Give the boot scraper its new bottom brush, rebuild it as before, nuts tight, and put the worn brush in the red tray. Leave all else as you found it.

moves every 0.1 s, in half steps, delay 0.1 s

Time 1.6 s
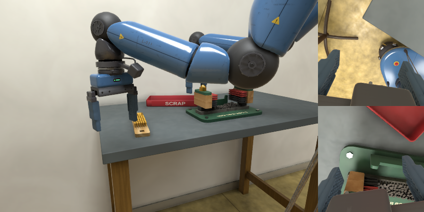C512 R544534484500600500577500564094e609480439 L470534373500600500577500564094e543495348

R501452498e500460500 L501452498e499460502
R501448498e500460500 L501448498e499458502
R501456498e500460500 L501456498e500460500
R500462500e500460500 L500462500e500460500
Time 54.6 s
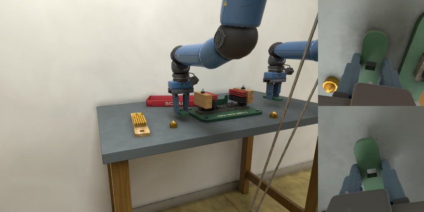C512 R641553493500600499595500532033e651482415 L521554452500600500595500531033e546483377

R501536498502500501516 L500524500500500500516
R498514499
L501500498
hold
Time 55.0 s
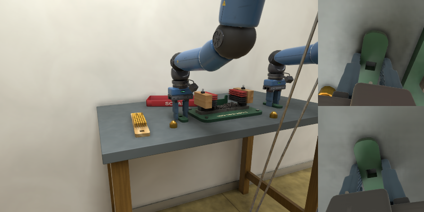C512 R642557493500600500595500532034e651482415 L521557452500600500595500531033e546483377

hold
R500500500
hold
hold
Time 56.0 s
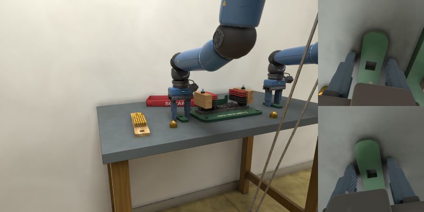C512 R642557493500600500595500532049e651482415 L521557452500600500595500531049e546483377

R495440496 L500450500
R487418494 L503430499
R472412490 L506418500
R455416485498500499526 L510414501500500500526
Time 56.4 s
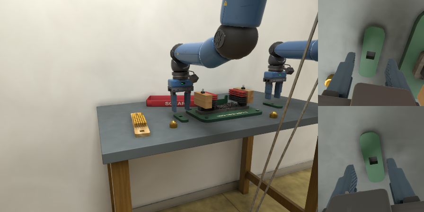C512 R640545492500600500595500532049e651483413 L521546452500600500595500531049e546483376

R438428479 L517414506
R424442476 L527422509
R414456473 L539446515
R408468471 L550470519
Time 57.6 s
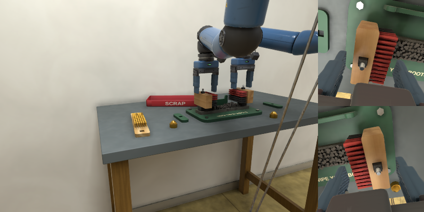C512 R593534477501600499595500532075e640482413 L549534462500600500595500531075e551482382

R501520498 L501514498
L501504498
hold
R499498502500500500473 L500500500500500500473
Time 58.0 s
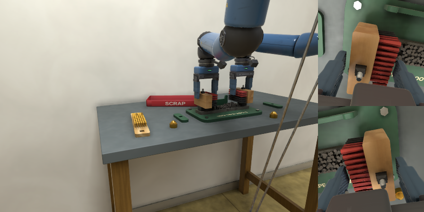C512 R593538477500600499595500532075e640482412 L549537462500600500595500531075e551482382

hold
R500500500
hold
L500498500
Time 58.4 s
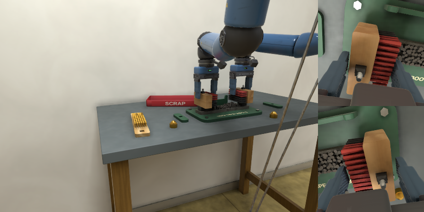C512 R593538477500600499595500532075e640482412 L549537462500600500595500531060e551482382

hold
hold
hold
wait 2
R500484500 L500484500
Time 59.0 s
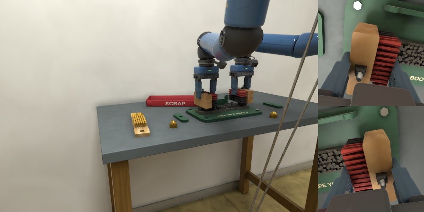C512 R593538477500600499595500532058e640482412 L549537462500600500595500531059e551482382

R500464500 L500464500
R500440500 L501440498
R503424499 L499424496
R519434494 L492434480
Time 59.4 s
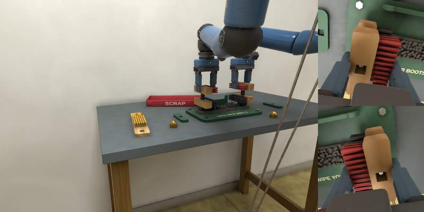C512 R593526477500600500595500532058e640482413 L549525462500600501595500531059e551482383

R540458488 L484456461
R567484478 L474484434
R586502472 L466504414
R593520470 L464520407
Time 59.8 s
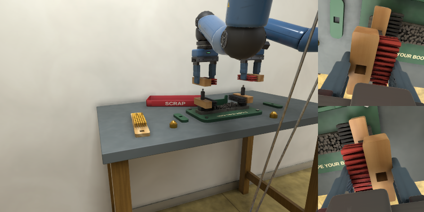C512 R607521473500600499595501532058e646484407 L543521448500600500595500531059e551484372

R590534471 L464532412
R582550475 L466550421
R570566480 L471566431
R554580485 L478580448
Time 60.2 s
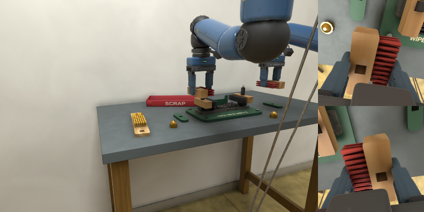C512 R625532467500600499595501532058e654485394 L536531430500600500595500531059e553485353

R538588488 L483588463
R523590493 L489590475
R514584496 L494584487
R504560499 L497562495
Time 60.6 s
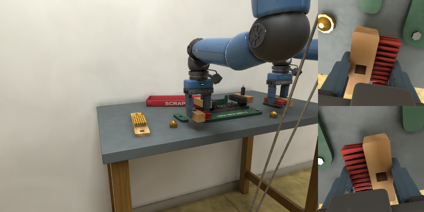C512 R631551465500600499595500532058e655485390 L534551425500600500595500531059e555484348

R500536500502500501516 L500536500502500501516
R500514500 L500516500
hold
R500500500
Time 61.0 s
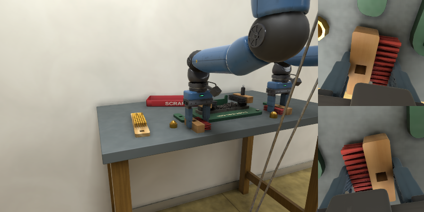C512 R631556465500600500595500532075e655485390 L533556425500600501595500531059e555484348

hold
hold
hold
hold
hold
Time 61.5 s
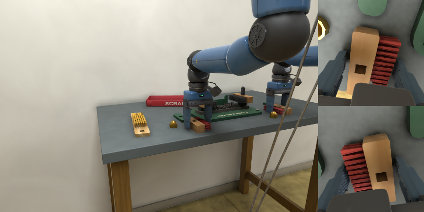C512 R631556465500600500595500532074e655485390 L533556424500600501595500531075e555484348

hold
R500482500 L500486500
R500462500 L502470501
R498436499 L504448506
R493414502 L506432515
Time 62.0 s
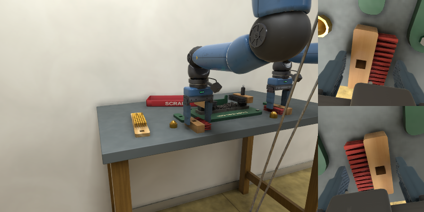C512 R631548465500600500595500532074e655485389 L534549425500600501595500531075e555484348

R479404506 L515434537
R463406511 L524446559
R441424518 L531462576
R421446526 L533476583
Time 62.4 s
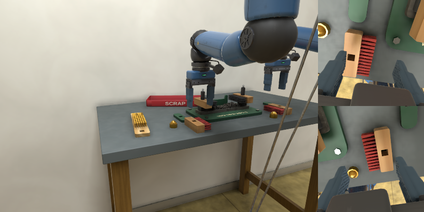C512 R623528467500600500595500532074e653485395 L539537437500600501595500531075e552485358

R407472530 L534484586
R402494528 L534492586
R404518527 L534500579
R416540524 L531506570
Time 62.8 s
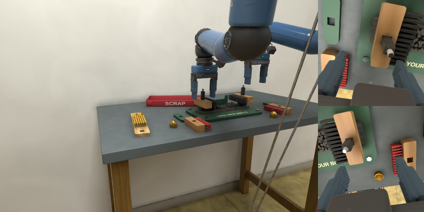C512 R602527474501600500595500532074e645483408 L546536455500600500595500531075e551483375

R441566518 L521522545
R467580510 L507536522
R486568504 L503536505
R498546499 L502528501
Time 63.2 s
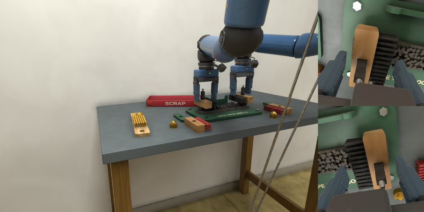C512 R593541477500600500595500532074e640482412 L549542462500600500595500531075e551482382

R501524498 L501516498500500500500
hold
hold
R502500501500502500473 L500500500500500500473
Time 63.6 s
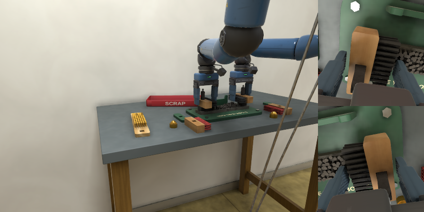C512 R593544477500600500595500532074e640482412 L549544462500600500595500531075e551482382

hold
R501500498500500500500
hold
R500498500
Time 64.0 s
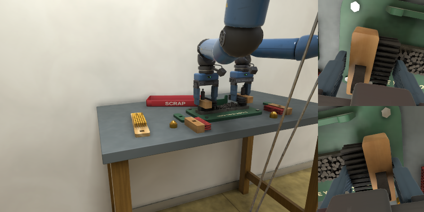C512 R593545476500600500595500531059e640482412 L549544462500600500595500531062e551482382

hold
hold
hold
R500484500 L501484498
R500466500 L501466498
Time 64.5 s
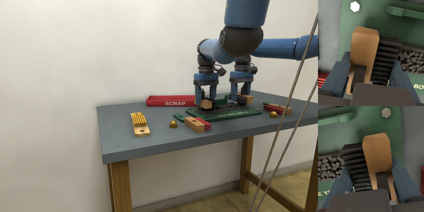C512 R593544477500600500595500531058e640482412 L549544462500600500595500531059e551482382

R501442498 L500440500
R501422498 L500420500
R500418500 L498416499
R503426505 L495426503
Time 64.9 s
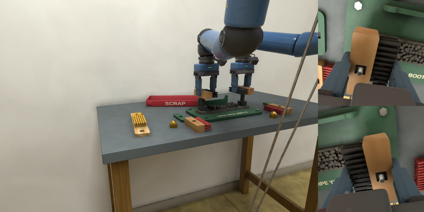C512 R593530477500600500595500531058e640482413 L549530462500600501595500531059e551482383

R513452519 L479454512
R524480534 L461480523
R538500555 L440498534
R550510572 L423510546
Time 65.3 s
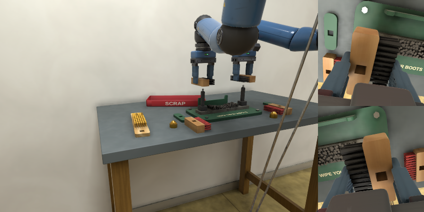C512 R597522482500600500595500531058e639481418 L543521465500600500595500531059e549480389

R554520577 L416522548
R553532575 L419530546
R549546567 L424544542
R545560560 L432558538
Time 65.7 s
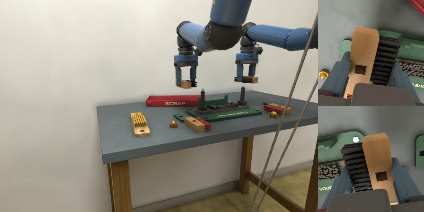C512 R609528499500600499595500531058e640477427 L525527476500600500595500531059e542475399

R535574548 L445572530
R526584534 L458582524
R516586520 L474588514
R507580511 L487582508
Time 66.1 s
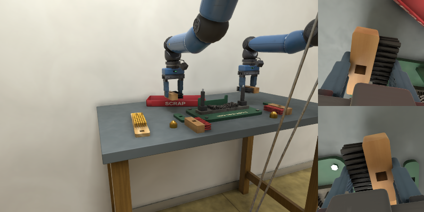C512 R616545508500600499595500531058e641474434 L514544482500600500595500531059e537469408

R503558503 L495560503
R500534500502500501516 L500536500502500501516
R501516498 L503518499
L503504499
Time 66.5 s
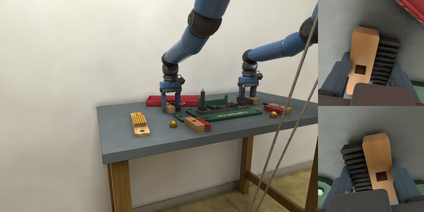C512 R617556509500600500595500531058e640473437 L512556482500600500595500531060e535466412

hold
hold
hold
hold
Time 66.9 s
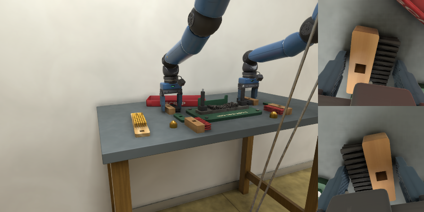C512 R617556509500600500595500531074e640473437 L513556482500600501595500531075e535466412

hold
R499482497 L501482498
R499460497 L501460498
R497432497504500501500 L503434497504500501500
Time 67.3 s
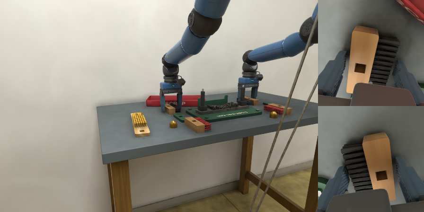C512 R616553509500600500595500531074e640474435 L513553483500600501595500531075e536468409

R494410494508500503500 L510412495508500503500
R486402480511500504500 L524404485511500504500
R476408464515500505472 L538408475513500505472
R464422445515500505500 L555422464515500505500
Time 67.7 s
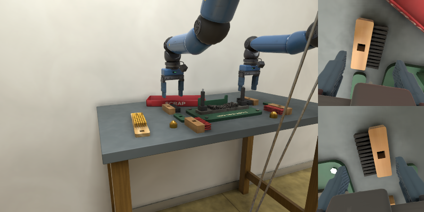C512 R614534506497600507595500531074e643479425 L516534480497600508595500531075e541476397

R456438430515500505500 L568438455515500505500
R449458421513500505500 L577460448513498505500
R447474419513500505500 L581476447511498504500
R455492428511498504500 L576494452510500501500
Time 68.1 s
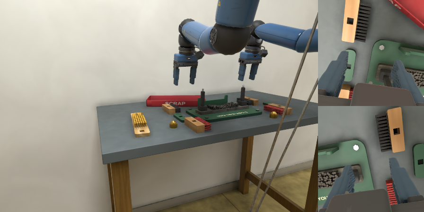C512 R606523493494598517595500531049e644482413 L529523472494598518595500532062e547481385

R464510444508498503500 L562512460510502501500
R472544463509500503500 L545544473511500504500
R482578479511500504500 L531576483511500504500
R491596489511500504500 L518596491511500504500
